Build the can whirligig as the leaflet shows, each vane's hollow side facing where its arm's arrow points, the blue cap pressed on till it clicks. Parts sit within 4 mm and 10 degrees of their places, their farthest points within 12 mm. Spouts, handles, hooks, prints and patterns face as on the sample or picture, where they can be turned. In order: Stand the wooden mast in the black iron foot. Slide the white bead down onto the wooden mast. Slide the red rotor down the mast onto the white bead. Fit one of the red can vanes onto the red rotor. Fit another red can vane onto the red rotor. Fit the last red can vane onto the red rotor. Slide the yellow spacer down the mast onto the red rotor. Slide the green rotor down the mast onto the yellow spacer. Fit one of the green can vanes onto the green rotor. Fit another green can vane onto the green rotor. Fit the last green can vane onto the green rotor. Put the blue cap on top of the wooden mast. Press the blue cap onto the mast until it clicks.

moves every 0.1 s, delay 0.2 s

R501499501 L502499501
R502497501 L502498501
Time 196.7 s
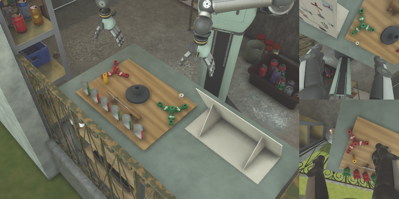C548 R445749587499600500594501465126t500425645i523574647m500574647r477574647e477653651 L557735515501600500407501536126t500576645i523426647m500426647r477426647e630646520

R502493501e499494498 L501493501e498495500
R502486501e499488498 L501487501e498488500
R501481501e499483498 L502481501e498482500
R502477501e499480498 L502477501e498480501
R502472501e501476498 L501472501e498477502
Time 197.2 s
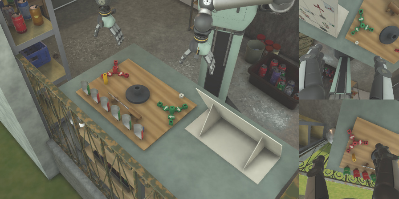C548 R445745587500600500594500465126t500425645i523574647m500574647r477574647e477650651 L557731515501600500407501536126t500576645i523426647m500426647r477426647e630644521

R501475501e500478498 L502476501e498479502
R501478501e499480498 L502479500e498480501
R501479500e499480498 L501480500e498480500
R501479500e499480498 L501479501e497480500
R502478501e499480498 L502479501e498480500
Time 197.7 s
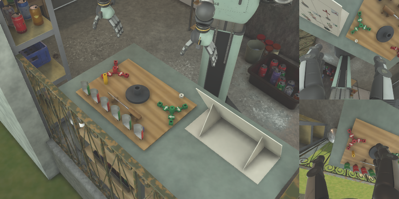C548 R445732587500600500594500465126t500425645i523574647m500574647r477574647e477639651 L557718515501600500407501536126t500576645i523426647m500426647r477426647e631632521

R502478501e499480498 L502479501e498480500
R502478501e499480498 L502479501e498480500
R501478501e499480498 L501478501e498480501
R501479501e499481498 L501479501e497481500
R502479501e499480498 L502479501e498481500
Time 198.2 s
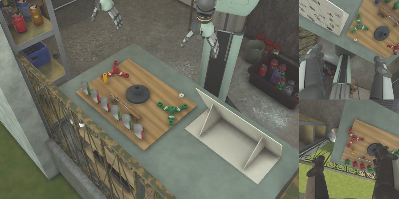C548 R445720587500600500594500465126t500425645i523574647m500574647r477574647e477627651 L557707515501600500407501536126t500576645i523426647m500426647r477426647e631620521

R502480501e499480498 L502480501e498481500
R502478501e499480498 L502479500e498480500
R502480501e498481497 L502481500e497481500
R502486501e497484497 L502486501e497484499
R501493501e497491497 L501493501e497492499
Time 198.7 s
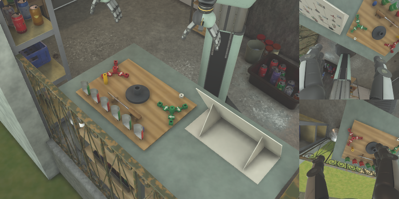C548 R445709587500600500594500465126t500425645i523574647m500574647r477574647e477616651 L557696515501600500407501536126t500576645i523426647m500426647r477426647e631609521

L501498501
hold
hold
hold
hold
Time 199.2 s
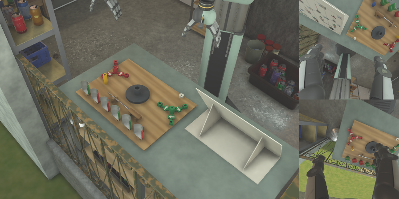C548 R445707587500600500594500465126t500425645i523574647m500574647r477574647e477611651 L557694515501600500407501536126t500576645i523426647m500426647r477426647e630604520

Ri500502499r500502499
R502498501i500510496r500510496
Ri500517491r500517491
Ri500515492r500515492
Ri500516490r500516490
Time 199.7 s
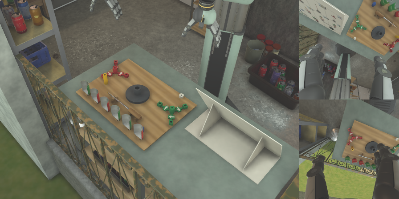C548 R445707587500600500594500465126t500425645i523580644m500574647r477580644e477611651 L557693515501600500407501536126t500576645i523426647m500426647r477426647e630604520

Ri500515489r500515489
Ri500510492r500510492
hold
hold
Rt500504500m500497500 L502499501500496500500e498497503
Rt500507500m500493500 L502499501500491500500e498494506
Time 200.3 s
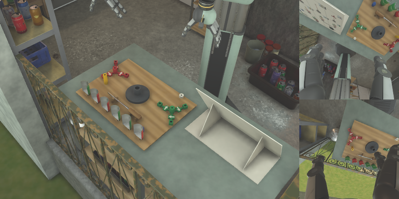C548 R445707587500600500594500465126t500424645i523600631m500574647r477600631e477611651 L557693515501600500407501536126t500576645i523426647m500426647r477426647e630604520

R502499501500501500500t500509500m500491500 L502499501500482500500
Rt500510500m500490500 L502498501500474500500
R501499501500501500500t500509500m500490500 L501499500500469501500e498499501
Rt500508499m500490499 L502500500500465500500
R502499501500501501500t500506499m500489499 L502499501500464500500e497502499
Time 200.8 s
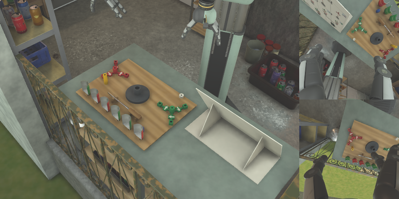C548 R445707587500600500593500464112t500434645i523600631m500563647r477600631e477611651 L557693515501600500401501511126t500576645i523426647m500426647r477426647e630604521

Rt500506500m500489500 L501499501500464500500e497500502
R502498501500501500500t500507500m500489500 L502499501500464500500
Rt500508500m500489500 L502499501499464500500e498500501
Rt500509500m500495500 L502499501500465500500e497498503
R502499501500501500500t500509500m500495500 L502499501500465500500
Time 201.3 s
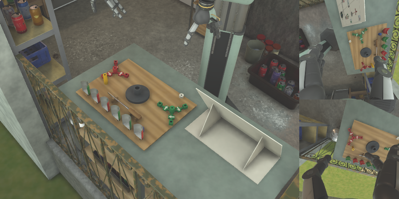C548 R445707587499600500593501462088t500443645i523600631m500549646r477600631e477611651 L557693515501600500412501452126t500576645i523426647m500426647r477426647e630604521

Rt500509500m500495500 L502499501500464500500e498502499
Rt500509500m500496500 L502499501500464500500e497499501
Rt500499500m500499500 L502499501500467500500
R502499501500501500500t500504500i500501499m500489499r500501499 L501499501500472500500e497501501
Rt500501499i500502498m500499500r500502498 L501499501500479500500e497496505
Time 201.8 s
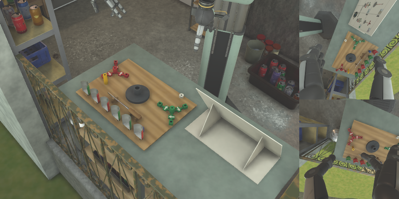C548 R445706587499600500592501461064t500456645i523600631m500538646r477600631e477611651 L557693515501600500468500405126t500576645i523426647m500426647r477426647e630603521

Rt500504499 L502499501500487500500
Rt500501499m500502500
Rt500503500i500504497m500502500r500504497
hold
Ri500502498r500502498
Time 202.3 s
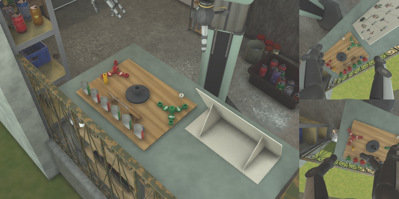C548 R445707587500600500592500460059t500459645i523600632m500535646r477600632e477611651 L557693515501600500502500400126t500576645i523426647m500426647r477426647e630603522

hold
hold
R502498502
R503498502 L503499502
hold
hold
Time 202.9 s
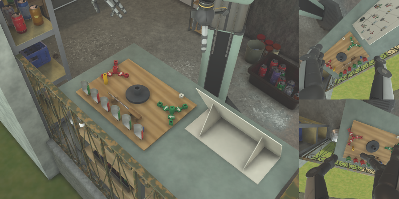C548 R445706587500600500592501460058t500461645i523603629m500536646r477603629e477611651 L557693515501600500501500400126t500576645i523426647m500426647r477426647e630603522

hold
hold
B500500505
B500499515
B499498527
B499497539
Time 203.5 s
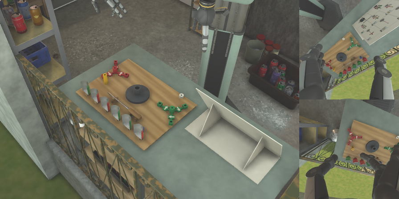C548 R446706585500600500592500461058t500461645i523603629m500536646r477603629e477611650 L559693515501600500502500400126t500576645i523426647m500426647r477426647e631603522

R502498501500501500500 B499497549
B500497557
B499496564
B499496571
R502499501 B499496574
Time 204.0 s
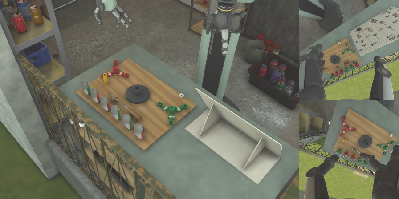C548 R452706562500600500597500475058t500461645i523603629m500536646r477603629e473611630 L574693509501600500517500402126t500576645i523426647m500426647r477426647e646603527

B499495576
B499495576
L501499502499499500500 B499495575
B499496571
L501499502500500500500 B499496567
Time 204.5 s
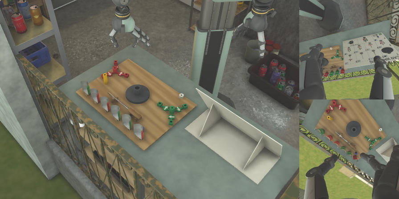C548 R477706517500600500600500506058t500461645i523603629m500536646r477603629e474611592 L609693504501600500547500412126t500576645i523426647m500426647r477426647e669603542

B499496560
B499497551
B500498541
R500499502499500500500 B500498531
R500499502 B500498519
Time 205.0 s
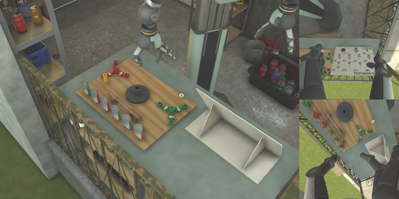C548 R503706491499600500596500528058t500461645i523603629m500536646r477603629e484611561 L635693508501600500566500425126t500576645i523426647m500426647r477426647e685603559

B500499508
L500499502
hold
hold
hold
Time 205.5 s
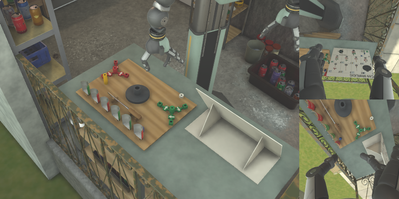C548 R509706486500600500594501533058t500461645i523603629m500536646r477603629e487611554 L639693510501600500570500428126t500576645i523426647m500426647r477426647e688603564

hold
R502501499
R506506491498501498500
R511512481496503495500
R515518471494505493500
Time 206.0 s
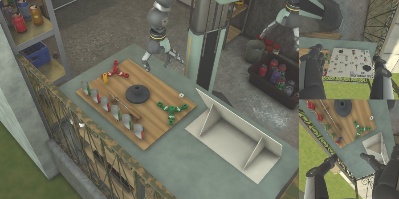C548 R509707485500600499594500533058t500461645i523603629m500536646r477603629e488612553 L640693510501600500570500428126t500576645i523426647m500426647r477426647e689603564

R517524464492507492500e494533481
R516528461491510490500e492541482
R512531460491514488500e491545486
R504532462491518488500e491548491
R493534466491521488500e490549498
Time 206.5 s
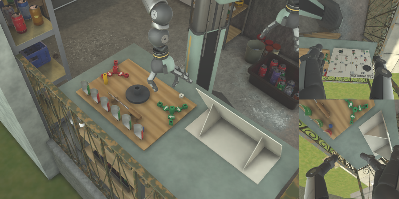C548 R517718468512598488597491523058t500461645i523603629m500536646r477603629e485626545 L640693510501600500570500428126t500576645i523426647m500426647r477426647e688603564

R482534472492523489500e491548502
R473532479493523491500e491542507
R467529487494522493500
R467523493495520495500
R473516498497515497500e496518509
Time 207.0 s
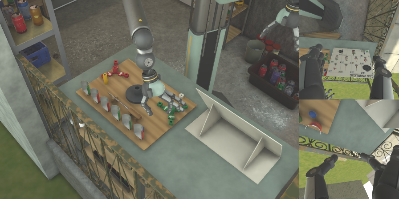C548 R509739448523591465594470484058t500461645i523603629m500536646r477603629e480651544 L640693510501600500570500428126t500576645i523426647m500426647r477426647e689602565

R483509501498509498500e498506504
R494502503e499499501
Re500498499
hold
hold
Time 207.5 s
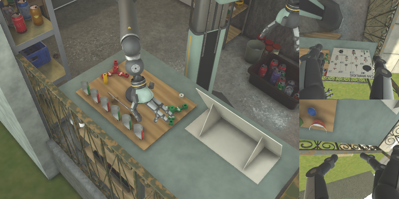C548 R499746446520588458588464468058t500461645i523603629m500536646r477603629e478661549 L640693510501600500570500428126t500576645i523426647m500426647r477426647e689603564

hold
hold
hold
R500497503
hold
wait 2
